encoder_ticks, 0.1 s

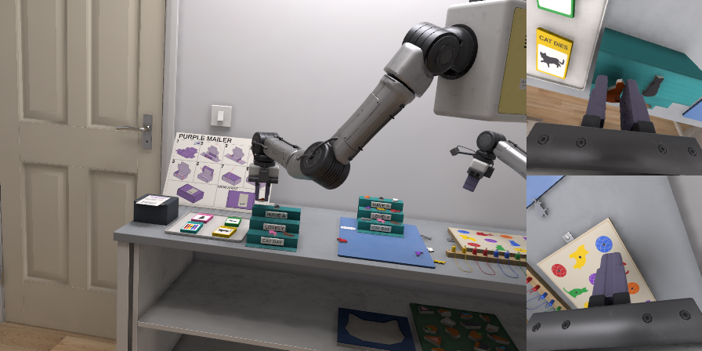R joints -18 15 14 129 28 -100 -30, 307 -327 936, 23 15 -96, 53 -85 -1, 0. L joints 20 27 -9 79 28 -97 155, 510 402 887, -1 1 -100, -47 -88 -1, 19. Torso joints 577. Base. Camera -807 1117 1250, 86 -47 -19, -46 -88 7
1841,2215,2204,3518,2372,915,1704,0,2277,2354,1950,2949,2361,942,3807,19,577,0,0,2048

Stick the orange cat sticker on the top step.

1841,2215,2204,3518,2372,915,1704,1,2278,2352,1951,2944,2362,944,3807,18,577,0,0,2048
